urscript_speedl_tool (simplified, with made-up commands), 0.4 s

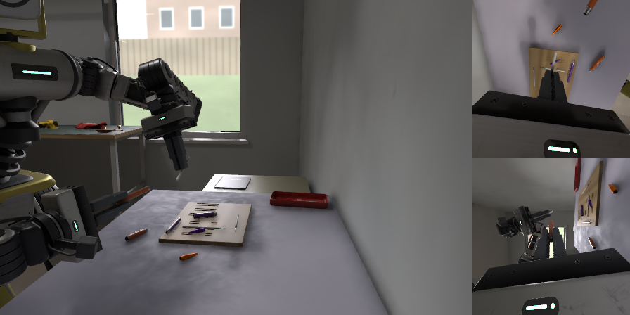R -210 194 604, 51 -10 85, 21 98 -1, 8. L -125 160 765, 27 95 -16, -92 31 24, 4. Base. Camera 334, 0 19 98, 100 0 0

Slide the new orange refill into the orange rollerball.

right: speedl(in_tool([0.000, 0.000, 0.000, 0.00, 0.00, 0.00]), a=5)
right: rq_move(254)
left: speedl(in_tool([0.129, 0.024, -0.004, -0.06, 0.04, 0.66]), a=5)
left: rq_move(255)
set_base([0.000, 0.000, 0.000])
